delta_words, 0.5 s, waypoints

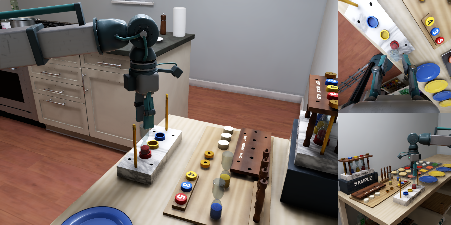R -60 337 661, 0 100 -1, 49 0 -87, 37. Base. Camera 488, 1 43 90, 100 -1 0

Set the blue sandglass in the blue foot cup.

R right 124 up 21 near 142 open 3
